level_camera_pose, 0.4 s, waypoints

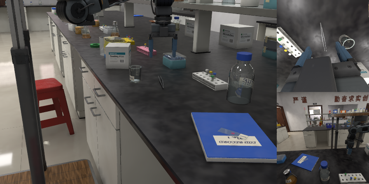R 100 241 1129, 1 100 -1, -100 1 -3, 84. Camera 375, 0 34 94, 100 0 0
R525560532501600499400501497084

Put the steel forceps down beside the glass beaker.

R525558532501600499400501497094
